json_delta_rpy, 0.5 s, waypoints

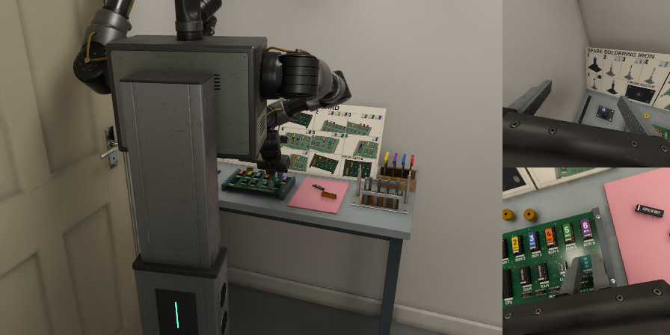R 491 -159 60, 49 -9 -86, -17 -98 0, 18. L 552 139 499, 74 31 -60, 5 -91 -41, 110. Base. Camera -1029 -364 749, 90 18 -39, 19 -98 -1

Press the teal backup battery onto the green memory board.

{"right": {"position": {"x": 0.0, "y": 0.2, "z": -3.9}, "grip": 0.00}, "left": {"position": {"x": 0.0, "y": 1.0, "z": 0.0}, "rotation": {"roll": -0.1, "pitch": 0.1, "yaw": 0.1}}, "base": {"forward": 0.2, "left": 0.0, "turn_left": 0.0}}
